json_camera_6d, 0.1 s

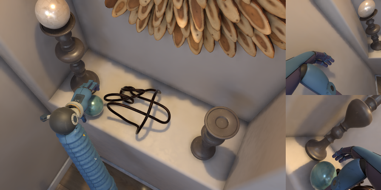R -218 36 1052, 12 25 96, 19 -96 22, 116, tips 15 -24 140, 23 108 143, 6 108 142, -11 109 137. L -547 42 579, 2 44 90, 28 86 -42, 116, tips 15 27 139, 23 -111 142, 6 -111 142, -11 -112 137. Camera 1045, -2 -44 -90
{"right": {"position": [-0.218, 0.036, 1.052], "rotation": [-0.975, -0.152, 0.160, 0.186, -0.957, 0.224], "gripper": 0.116, "thumb": [0.015, -0.024, 0.140], "index": [0.023, 0.108, 0.143], "middle": [0.006, 0.108, 0.142], "ring": [-0.011, 0.109, 0.137]}, "left": {"position": [-0.547, 0.042, 0.579], "rotation": [0.959, -0.262, 0.110, 0.284, 0.861, -0.423], "gripper": 0.116, "thumb": [0.015, 0.027, 0.139], "index": [0.023, -0.111, 0.142], "middle": [0.006, -0.111, 0.142], "ring": [-0.011, -0.112, 0.137]}}

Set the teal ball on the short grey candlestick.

{"right": {"position": [-0.217, 0.043, 1.075], "rotation": [-0.975, -0.152, 0.160, 0.186, -0.957, 0.223], "gripper": 0.116, "thumb": [0.015, -0.024, 0.140], "index": [0.023, 0.108, 0.142], "middle": [0.006, 0.108, 0.142], "ring": [-0.011, 0.108, 0.137]}, "left": {"position": [-0.547, 0.042, 0.579], "rotation": [0.959, -0.262, 0.109, 0.284, 0.861, -0.422], "gripper": 0.116, "thumb": [0.015, 0.027, 0.139], "index": [0.023, -0.111, 0.142], "middle": [0.006, -0.111, 0.142], "ring": [-0.011, -0.111, 0.137]}}
